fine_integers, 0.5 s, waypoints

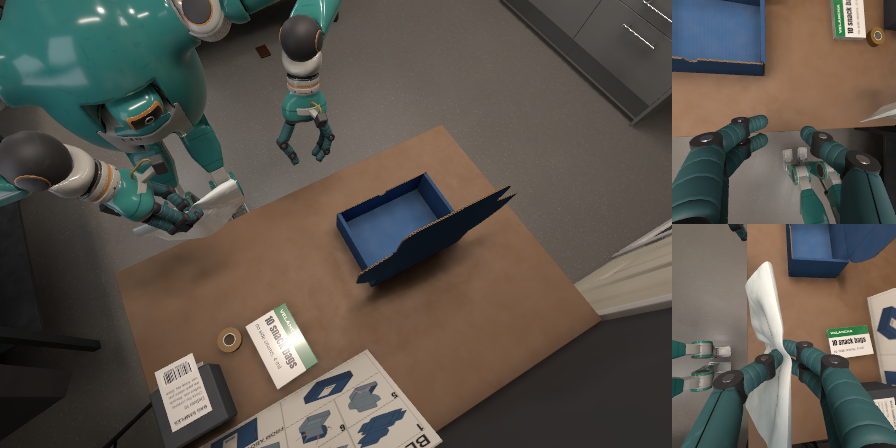R 505 42 240, 12 46 -88, 99 0 14, 0, tips 0 -7 146, 12 4 147, -12 6 147. L 445 300 176, 32 -18 -93, -6 -98 17, 35, tips 0 27 146, 12 -26 147, -12 -25 147. Base. Camera 860 142 808, -35 20 -92, 47 88 1
50483,4161,23972,-19718,-20313,-6270,0,0,-730,14630,1151,365,14702,-1151,569,14708,44524,30031,17593,29187,-503,4948,3540,0,2699,14565,1152,-2556,14656,-1151,-2547,14654,0,0,0

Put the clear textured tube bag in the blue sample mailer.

50604,5345,23999,-19524,-20340,-6409,41,0,767,13998,1151,-560,14287,-1152,-473,14265,44630,30276,17454,29170,-491,4917,3569,0,2709,14562,1152,-2590,14664,-1151,-2580,14662,1688,7874,2
